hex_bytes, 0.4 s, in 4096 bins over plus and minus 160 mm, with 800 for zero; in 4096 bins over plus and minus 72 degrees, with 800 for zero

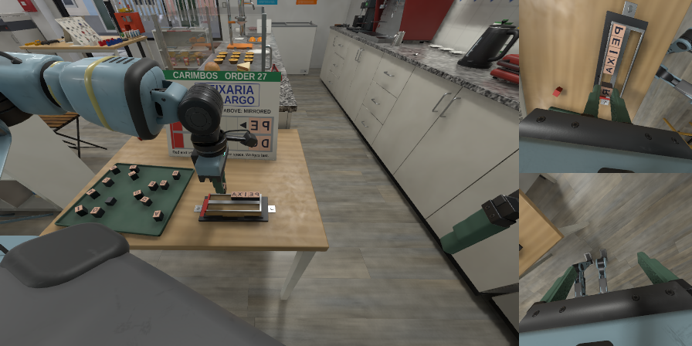R 308 225 70, 0 100 0, 91 0 -41, 110. L -103 348 300, 0 100 0, -2 0 -100, 19. Base. Camera 439, 0 71 70, 100 0 0

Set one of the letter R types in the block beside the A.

8008008008008008000008467FE8EE8008017FCE18800800800
